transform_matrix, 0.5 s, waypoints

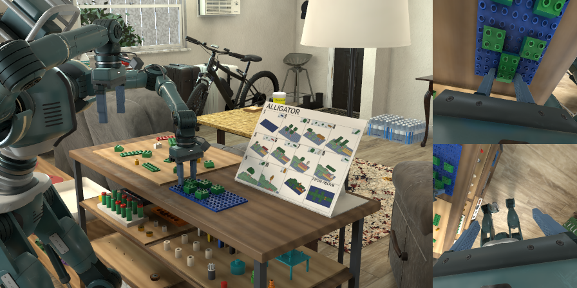R 332 -120 327, 0 0 -100, 0 -100 0, 110. L 438 227 26, 0 0 -100, -65 -76 0, 40. Base. Camera 825 -1292 590, -18 95 -27, 98 18 -1
right matrix: 1.000 0.000 0.000 0.332 0.000 -1.000 0.000 -0.120 0.000 0.000 -1.000 0.327; gripper: 0.110
left matrix: 0.757 -0.653 -0.004 0.438 -0.653 -0.757 0.002 0.227 -0.004 0.001 -1.000 0.026; gripper: 0.040
base: 0.000 0.000 0.000

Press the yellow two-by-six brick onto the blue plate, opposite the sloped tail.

right matrix: 1.000 0.000 0.000 0.331 0.000 -1.000 0.000 -0.120 0.000 0.000 -1.000 0.327
left matrix: 0.706 -0.709 -0.003 0.435 -0.709 -0.706 0.003 0.258 -0.004 0.000 -1.000 0.062; gripper: 0.047
